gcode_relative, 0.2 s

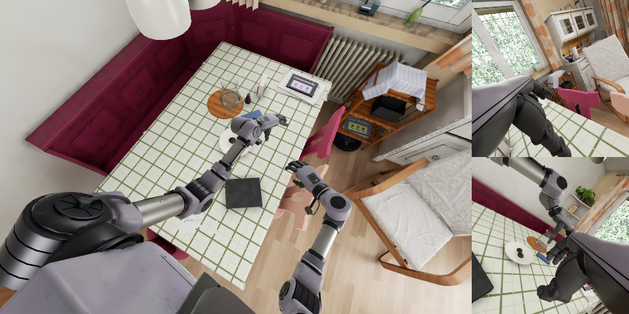R 510 -52 585, 18 36 -91, 40 82 41, 52, tips 15 14 125, 24 80 126, 5 81 126, -14 81 122, -35 81 109. L 650 119 594, 30 -33 -89, -87 28 -40, 96, tips 15 12 123, 26 -105 124, 5 -106 125, -16 -106 122, -40 -102 103. Base. Head 37 69. Camera 205 33 1301, 29 22 -93, 60 -80 0

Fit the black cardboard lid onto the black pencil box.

T1 G91 G1 X0.0 Y0.0 Z0.0 A0.0 B0.0 C0.0 S52.0
M100 (base) -34.3 44.5 -4.1
